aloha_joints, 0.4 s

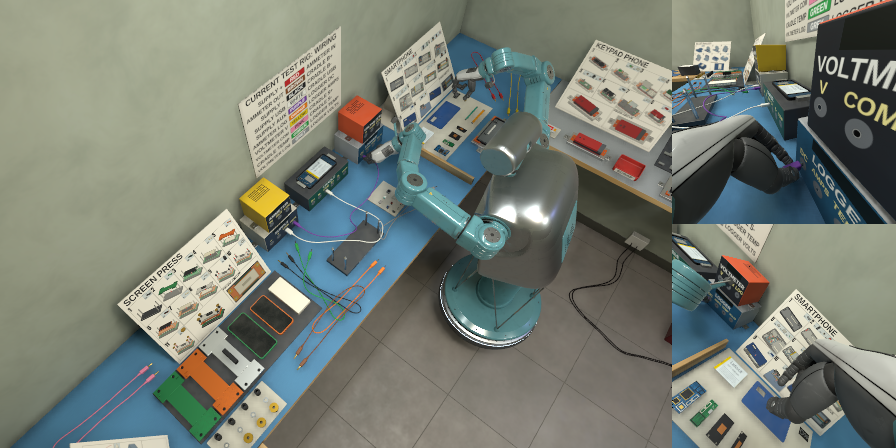R joints 150 72 -81 123 -83 100 -125, 468 -309 221, 0 4 -100, 100 -7 0, 11, tips 15 28 124, 15 65 125, 6 44 75. L joints 118 -4 -99 71 -128 104 -15, 700 12 42, 63 -11 -77, -17 -99 0, 0, tips 17 -36 124, 16 -56 126, 7 -45 62. Torso joints 87. Base. Camera 187 1121 1474, 27 -46 -85, -86 -50 -1
[2.058, -0.076, -1.735, 1.238, -2.240, 1.821, -0.259, 0.00, 0.017, -0.036, 0.124, 0.016, -0.056, 0.126, 0.007, -0.045, 0.062, 2.624, 1.265, -1.406, 2.143, -1.457, 1.742, -2.176, 0.11, 0.015, 0.028, 0.124, 0.015, 0.065, 0.125, 0.006, 0.044, 0.075, 0.087, 0.000, 0.000, 0.000]

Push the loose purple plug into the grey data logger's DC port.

[2.025, -0.085, -1.697, 1.202, -2.295, 1.822, -0.295, 0.00, 0.020, -0.060, 0.114, 0.021, -0.029, 0.113, 0.007, -0.045, 0.062, 2.621, 1.265, -1.407, 2.140, -1.459, 1.740, -2.179, 0.12, 0.015, 0.028, 0.124, 0.014, 0.065, 0.126, 0.006, 0.044, 0.075, 0.087, 0.000, 0.000, -0.001]
